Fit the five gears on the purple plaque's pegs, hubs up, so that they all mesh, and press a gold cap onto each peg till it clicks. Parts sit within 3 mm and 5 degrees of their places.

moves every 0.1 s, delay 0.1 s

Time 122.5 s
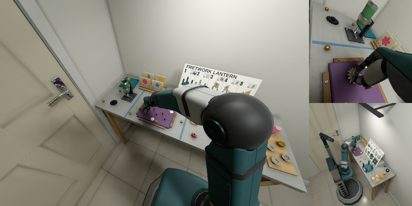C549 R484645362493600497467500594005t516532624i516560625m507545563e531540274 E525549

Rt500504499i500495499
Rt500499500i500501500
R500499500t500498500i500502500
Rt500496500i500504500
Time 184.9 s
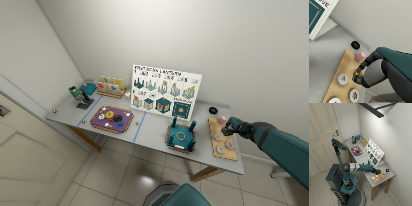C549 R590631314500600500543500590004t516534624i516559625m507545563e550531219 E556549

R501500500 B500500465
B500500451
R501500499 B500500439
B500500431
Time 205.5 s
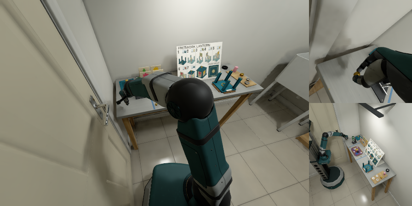C549 R450637372500600500440500580003t515534624i516560625m507545563e515543289 E508549

R548482519500509500500
R550487520500510499500
R551492521499510499500
R552496521500511500500
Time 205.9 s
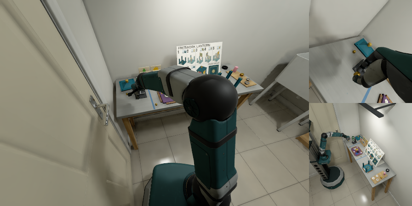C549 R469631379500600500452500588003t515534624i516560625m507545563e524539287 E508549

R552499523500511500500
R551501524500510499500
R550504526500510499500
R549506527500510500500
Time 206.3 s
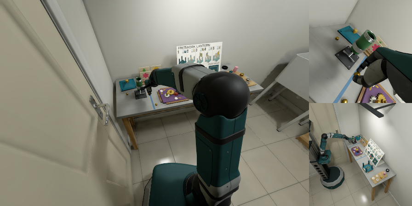C549 R489631388500600500465500594003t515534624i516560625m507545563e529539288 E508549

R549506528500510500500
R549505527500510500500
R549504526501510500500
R548503524501509500500
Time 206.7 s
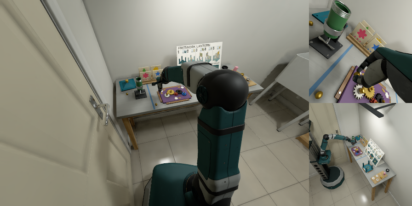C549 R508633399500600499480501598003t515534624i516560625m507545563e534541294 E508549

R545502521500508499500
R538503516500507499500
R530503512501505500500
R520503508501503500500
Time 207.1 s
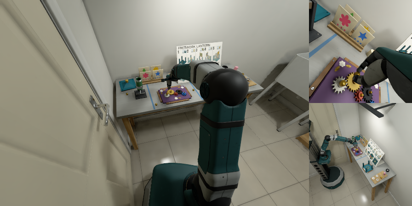C549 R524634407500600500491500600003t515534624i516560625m507545563e538544299 E508549

R513501506500502500500
R507501503
hold
hold
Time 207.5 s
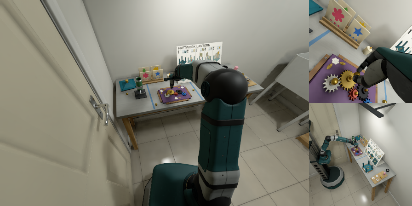C549 R529635409500600500493500600003t515534624i516560625m507545563e540545301 E508549

R501500500
hold
R500500500500500500500
R500501500
R500508500
R500516499
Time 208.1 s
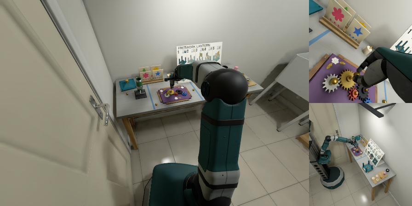C549 R529636409500600500493500600003t515534624i516560625m507545563e540545301 E508549

R500517499
R500513500
R500507500
hold
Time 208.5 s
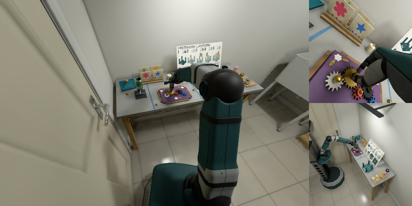C549 R529641409500600500493500600003t515534624i516560625m507545563e540546303 E508549

hold
hold
Rt501505499i501495499
Rt500501500i500499500
Rt500498500i500502500
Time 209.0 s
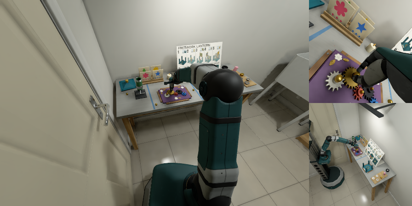C549 R529642409500600500493500600004t515534624i516560625m507545563e540546303 E508549

Rt500497500i500503500
hold
Ri500501500
R501497500t500498500i500501500m500500503
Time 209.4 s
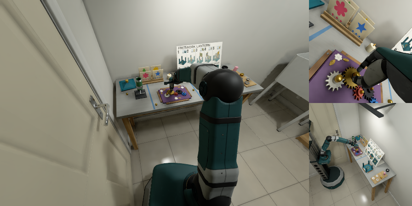C549 R529642409500600500493500600008t515531624i516563625m507545563e540546303 E508549

R502493500m500499504
R502491500i499502500m500499508
R501492500
R500495501t500499500
